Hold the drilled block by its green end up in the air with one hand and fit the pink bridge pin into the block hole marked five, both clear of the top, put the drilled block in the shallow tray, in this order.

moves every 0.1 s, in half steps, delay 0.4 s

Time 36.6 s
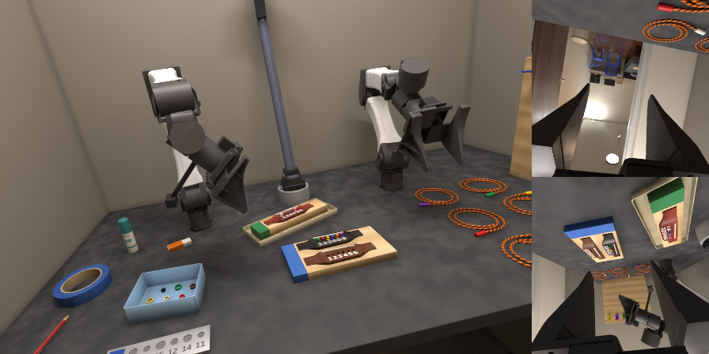C520 R476570393561577515483494598074 L586563396512548413599500513075

hold
hold
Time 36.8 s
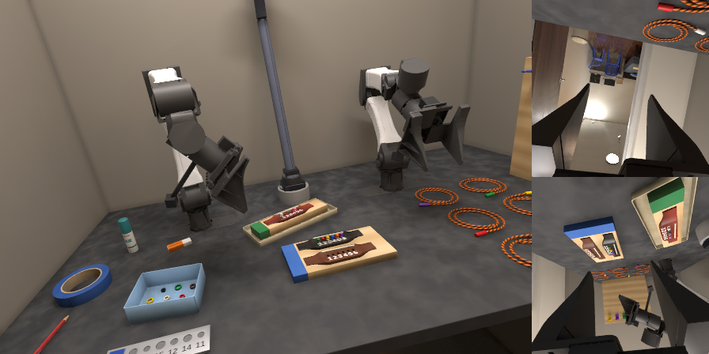C520 R476569393561577515483494598074 L586563396512548413599500513075

done
